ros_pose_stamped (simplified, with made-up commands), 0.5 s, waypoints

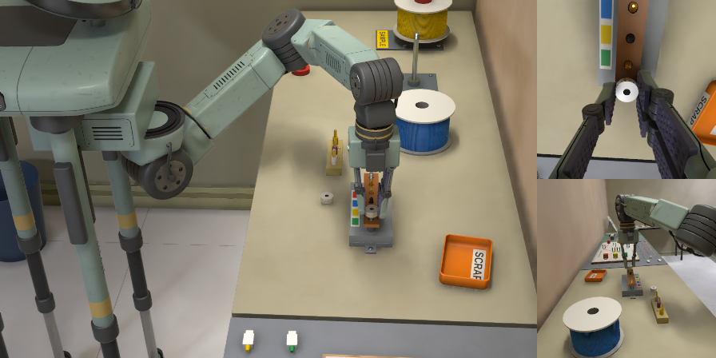R 640 -151 807, 0 0 -100, 100 4 0, 22. Base. Camera 579 -1369 1719, -8 81 -58, 100 7 -4
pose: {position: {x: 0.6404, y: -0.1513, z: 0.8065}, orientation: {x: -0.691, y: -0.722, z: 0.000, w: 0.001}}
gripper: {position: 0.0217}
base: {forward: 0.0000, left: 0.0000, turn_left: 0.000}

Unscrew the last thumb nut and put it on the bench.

pose: {position: {x: 0.6300, y: -0.1446, z: 0.8220}, orientation: {x: -0.691, y: -0.723, z: 0.000, w: 0.001}}
gripper: {position: 0.0125}
base: {forward: -0.0001, left: 0.0001, turn_left: 0.000}
